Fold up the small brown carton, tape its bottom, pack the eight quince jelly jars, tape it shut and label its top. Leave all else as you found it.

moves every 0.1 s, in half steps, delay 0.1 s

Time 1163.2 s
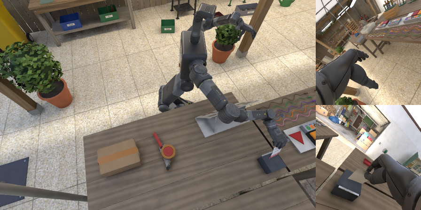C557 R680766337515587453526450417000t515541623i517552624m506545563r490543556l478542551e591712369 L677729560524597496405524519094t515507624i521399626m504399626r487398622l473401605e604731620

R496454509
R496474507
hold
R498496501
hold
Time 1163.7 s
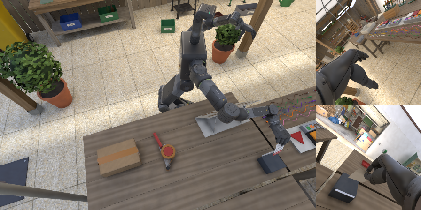C557 R680758339515587453526450417000t515541623i517552624m506545563r490543556l478542551e590710368 L677729560524597496405524519093t515507624i521399626m504399626r487398622l473401605e604730620

hold
R498476501
R498452501
R498426501
R500410502
R499396506500498500500
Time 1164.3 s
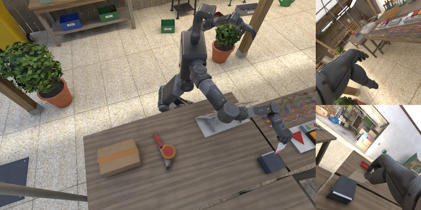C557 R680749339515587453526450417000t515541623i517552624m506545563r490543556l478542551e588707368 L677729560523597496405524519093t515507624i521399626m504399626r487398622l473401605e604730620

R497392514500494500500e489468495
R493394529500488502500t502507497e483468494 Le498494501
R492404550501478502500e477472492
R488424575503466505500e471482491
R485440593503458503500
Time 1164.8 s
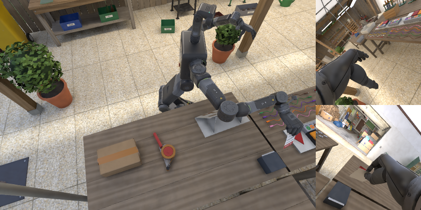C557 R679725346519587455536451420000t516541623i517552624m506545563r490543556l478542551e583700366 L677729560523597496405524519093t515507624i521399626m504399626r487398622l473401605e603730621

R484462607503452505500
R485476612505450505500
R486484614504448507500
R486486616505446505500
R486486614505448505500
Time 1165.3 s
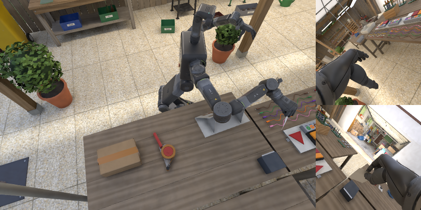C557 R676717372531590468567456441000t516541623i517552624m506545563r490543556l478542551e576700364 L677729560524597496405524519093t515507624i521399626m504399626r487398622l473401605e603730620

R486486616505448505500e486492497
R486484614504448507500
R486486614504448507500
R488486615506448508500
R489486613507448506500
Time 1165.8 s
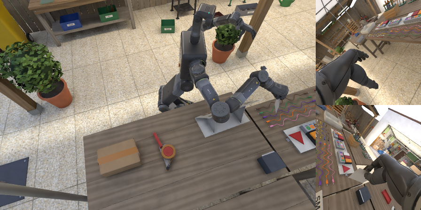C557 R673714401536592486589461475000t516541623i517552624m506545563r490543556l478542551e576698364 L677729560524597496405524519093t515507624i521399626m504399626r487398622l473401605e603730621

R490486600505452505500
R491488586503460505500
R492490566503470503500
R494492548503478503500e508490502
R496496524
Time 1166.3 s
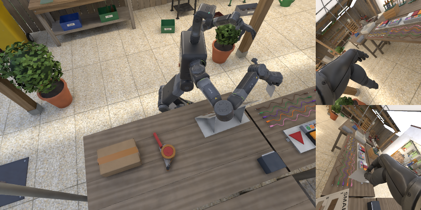C557 R671712423534594501594466505000t516541623i517552624m506545563r490543556l478542551e580696365 L677729560524597496405524519093t515507624i521399626m504399626r487398622l473401605e603730621

R498496508502496500500
hold
hold
hold
B495499496
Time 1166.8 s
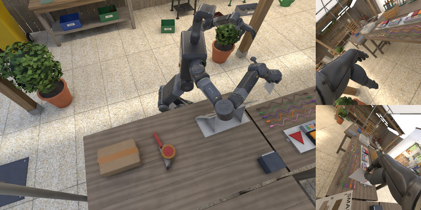C557 R671711425534594503594466508000t516541623i517552624m506545563r490543556l478542551e580696365 L677729560524597496405524519093t515507624i521399626m504399626r487398622l473401605e603730621

B487497489
B476495481
B467493473
B458491466
B451489460
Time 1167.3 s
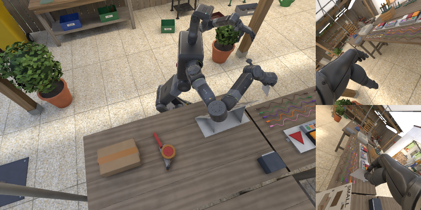C557 R656711417534594501594466502000t516541623i517552624m506545563r490543556l478542551e557696362 L670729551523597494406524524093t515507624i521399626m504399626r487398622l473401605e599730615

B444488454
B439488450
B437488448
B433488445
B433488445
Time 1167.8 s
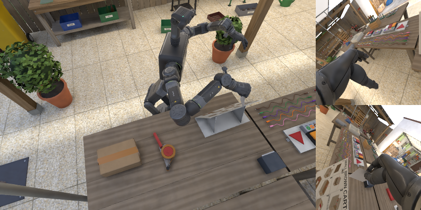C557 R610711397534594496593466486000t516541623i517552624m506545563r490543556l478542551e501696361 L646729527522597491412524540093t515507624i521399626m504399626r487398622l473401605e587730602

B434488446
B436487447
B441488450
B446489455
B453491462
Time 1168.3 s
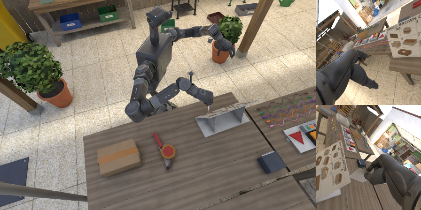C557 R555711386533594489589466469000t516541623i517552624m506545563r490543556l478542551e444696370 L616728506520597487421524556093t515507624i521399626m504399626r487398622l473401605e574730591

B460492468
B469493474
B478495481
B489497490
B496497495
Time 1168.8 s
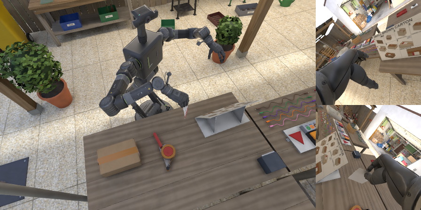C557 R527711385531594486585466460000t516541623i517552624m506545563r490543556l478542551e419696378 L599728499519597485427524563094t515507624i521399626m504399626r487398622l473401605e566730587

B497491493
B494482484
B489471473
B485462464
B480453457
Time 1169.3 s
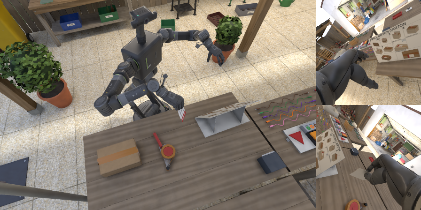C557 R516711377530594484583466456000t516541623i517552624m506545563r490543556l478542551e400696375 L594729486517597483430524567093t515507624i521399626m504399626r487398622l473401605e563730573

B478447451
B476442447
B475439443
B473437441
B473438441
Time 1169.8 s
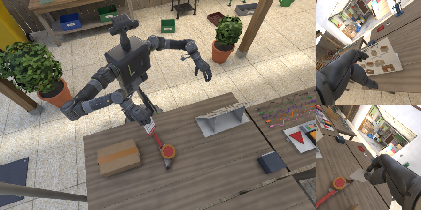C557 R463711352527594479573466441000t516541623i517552624m506545563r490543556l478542551e349696372 L560729446514597481444524579093t515507624i521399626m504399626r487398622l473401605e546730537

B474439443
B476442446
B477446449
B480452455
B483459462
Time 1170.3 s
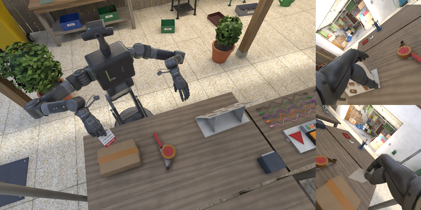C557 R404711339522594474560466428000t516541623i517552624m506545563r490543556l478542551e299696380 L517728411510597478461524589093t515507624i521399626m504399626r487398622l473401605e524730504

B488468470
B491477478
B495487488
R508498502500500502500
hold
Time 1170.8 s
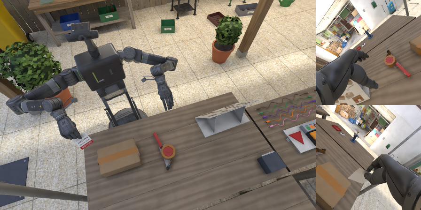C557 R378711337520594472554466423000t516541623i517552624m506545563r490543556l478542551e282695385 L498728399509597478468524592093t515507624i521399626m504399626r487398622l473401605e514730494

hold
hold
hold
hold
hold
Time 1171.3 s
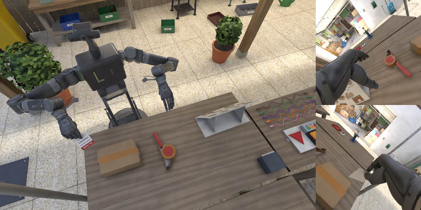C557 R380711337520594472554466423000t516541623i517552624m506545563r490543556l478542551e282696385 L499729399508597478468524592093t515507624i521399626m504399626r487398622l473401605e514730493

Rt502508498i500495499
hold
hold
Rt502508497i501493497
hold
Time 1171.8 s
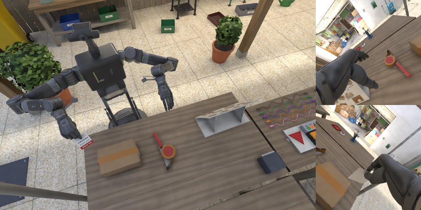C557 R380711337520594472554466423000t516542623i516553625m506545563r490543556l478542551e282696385 L499729399508597478468524592093t515507624i521399626m504399626r487398622l473401605e514730493

Re503514495
Re507530489
Re509534488
Re509532488
Re511532488 Le500502500
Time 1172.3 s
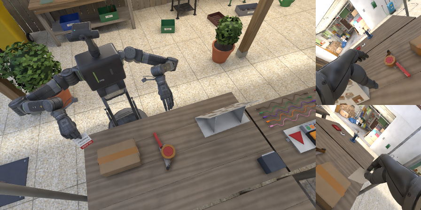C557 R380711337520594472554466423000t516542623i517553625m506545563r490543556l478542551e284701383 L499729399508597478468524592093t515507624i521399626m504399626r487398622l473401605e514730493

Re513536489 Le500502500
Re517536488
Re517538488
Re522540487
Re526544486
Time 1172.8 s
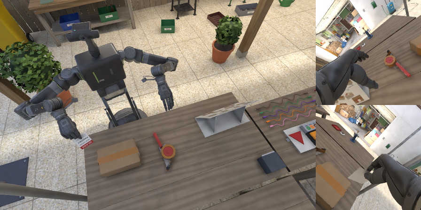C557 R380711337520594472554466423000t516542623i517553625m506545563r490543556l478542551e287710380 L499729399508597478468524592093t515507624i521399626m504399626r487398622l473401605e514730493

Re530548485
Re530550487
Re530546489
hold
hold
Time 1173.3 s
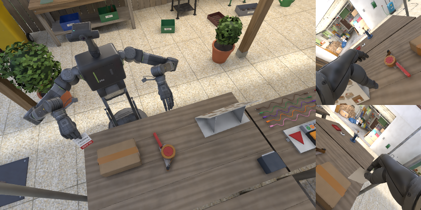C557 R380711337520594472554466423000t516542623i517553625m506545563r490543556l478542551e294721377 L499729399508597478468524592093t515507624i521399626m504399626r487398622l473401605e514730493

hold
hold
Lt514494502i500494498m500498500
Lt545466497i502479490m500485498r500493498l499497498
Lt558437480i504469482m501468492r499486496l496494497
Lt540417460i505466475m501459483r497468485l491483488
